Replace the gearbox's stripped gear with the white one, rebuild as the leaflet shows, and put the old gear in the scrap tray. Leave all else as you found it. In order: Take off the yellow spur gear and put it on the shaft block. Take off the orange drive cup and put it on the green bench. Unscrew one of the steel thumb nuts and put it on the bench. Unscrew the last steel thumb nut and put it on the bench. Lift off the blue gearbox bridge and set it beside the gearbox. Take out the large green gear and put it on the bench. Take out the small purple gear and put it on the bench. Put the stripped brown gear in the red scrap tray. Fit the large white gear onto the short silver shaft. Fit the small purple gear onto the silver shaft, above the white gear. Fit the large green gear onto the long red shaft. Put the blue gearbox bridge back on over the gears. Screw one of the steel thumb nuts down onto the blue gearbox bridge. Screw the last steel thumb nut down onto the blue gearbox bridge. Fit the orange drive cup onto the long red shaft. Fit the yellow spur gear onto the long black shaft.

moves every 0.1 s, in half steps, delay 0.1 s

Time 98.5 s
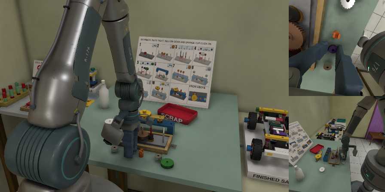C524 R486645445498600491470491405025e473494414

R499496498
R499480496
R498460494
R498430494
R497406497500500500527
R499398498
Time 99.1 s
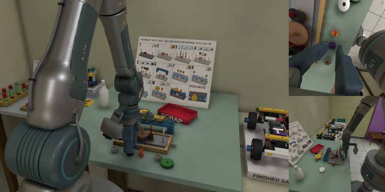C524 R486634444498600491470491405025e468487402

R501404502
R512426516501500502500
R523450533504500499500
R539478554506500498500
R545502564507500496500
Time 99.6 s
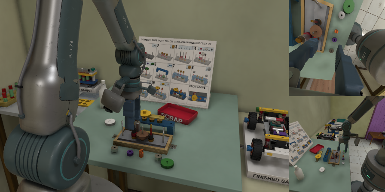C524 R489615449498600494470493405052e466483393

R536528551506500498500
R522548529506500498500
R508568509
R500578500
R497564500
